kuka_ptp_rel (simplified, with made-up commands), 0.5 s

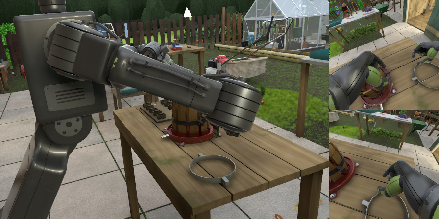R joints 65 36 -96 103 -157 46 -74, 505 -25 864, 3 48 -87, 100 -5 1, 19, tips 15 23 124, 15 71 125, 6 43 74, -10 40 66, -22 39 59. L joints 46 58 -53 120 52 -59 62, 469 158 968, -2 -40 -92, -100 6 0, 19, tips 15 -23 124, 15 -71 125, 6 -43 74, -10 -40 66, -21 -39 59. Torso joints 467. Base. Camera -17 -812 1286, 35 88 -32, 92 -39 -8

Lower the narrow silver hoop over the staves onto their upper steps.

R: PTP_REL {A1 -5.24, A2 14.55, A3 1.06, A4 8.72, A5 -6.00, A6 -6.71, A7 1.73}
R: GRIP(18.9)
L: PTP_REL {A1 0.99, A2 -17.90, A3 -6.12, A4 2.32, A5 -15.46, A6 -12.68, A7 11.85}
L: GRIP(19.0)
